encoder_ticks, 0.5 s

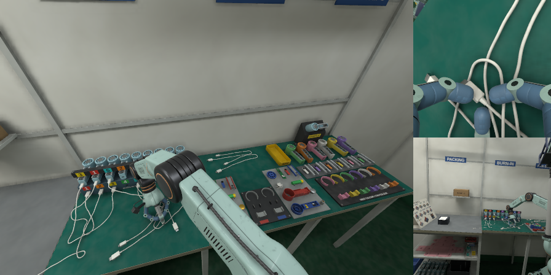R joints -17 60 62 3 81 10, 466 179 7, -51 -6 -86, 85 9 -51, 20, tips 0 -19 132, 15 9 132, -16 9 132. Torso joints 266. Base. Camera 50 169 731, 71 -38 -59, -47 -88 0
1853,2734,2748,2084,2965,2162,20,0,-19,132,15,9,132,-16,9,132,266,0,0,2048

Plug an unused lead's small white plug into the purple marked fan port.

1853,2725,2758,2082,2965,2163,22,0,-18,133,18,10,134,-15,9,133,266,0,0,2048
